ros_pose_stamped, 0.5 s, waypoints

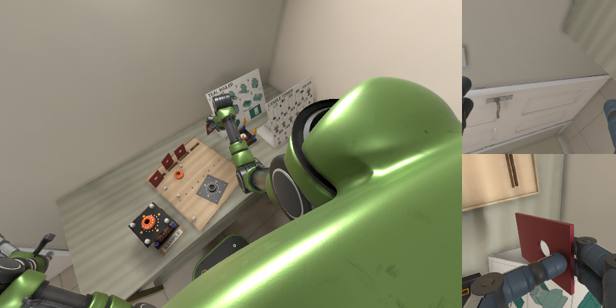R 650 -379 182, 64 7 -77, 76 11 64, 0, tips 0 15 131, 12 27 148, -12 28 148. L 524 427 301, 80 37 -47, -43 -20 -88, 126, tips 0 75 145, 12 -74 147, -12 -74 147. Base. Head -40 57. Camera 88 -45 901, 42 -34 -84, -64 -77 0
right_pose: {position: {x: 0.6499, y: -0.3792, z: 0.1819}, orientation: {x: 0.616, y: 0.709, z: 0.251, w: 0.232}}
right_gripper: {position: 0.0000}
right_thumb: {thumb_x: 0.0000, thumb_y: 0.0152, thumb_z: 0.1306}
right_index: {index_x: 0.0115, index_y: 0.0266, index_z: 0.1483}
right_middle: {middle_x: -0.0115, middle_y: 0.0276, middle_z: 0.1477}
left_pose: {position: {x: 0.5239, y: 0.4266, z: 0.3010}, orientation: {x: -0.722, y: 0.464, z: -0.278, w: 0.432}}
left_gripper: {position: 0.1261}
left_thumb: {thumb_x: 0.0000, thumb_y: 0.0752, thumb_z: 0.1454}
left_index: {index_x: 0.0115, index_y: -0.0741, index_z: 0.1465}
left_middle: {middle_x: -0.0115, middle_y: -0.0741, middle_z: 0.1465}
base: {forward: 0.0000, left: 0.0000, turn_left: 0.000}
head: {pan: -0.690, tilt: 1.000}

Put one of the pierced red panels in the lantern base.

right_pose: {position: {x: 0.5847, y: -0.5355, z: 0.2591}, orientation: {x: 0.636, y: 0.652, z: 0.246, w: 0.332}}
right_thumb: {thumb_x: 0.0000, thumb_y: 0.0184, thumb_z: 0.1283}
right_index: {index_x: 0.0115, index_y: 0.0200, index_z: 0.1469}
right_middle: {middle_x: -0.0115, middle_y: 0.0235, middle_z: 0.1475}
left_pose: {position: {x: 0.5239, y: 0.4266, z: 0.3011}, orientation: {x: -0.722, y: 0.464, z: -0.277, w: 0.432}}
base: {forward: -0.0001, left: 0.0000, turn_left: 0.000}
head: {pan: -0.687, tilt: 0.997}
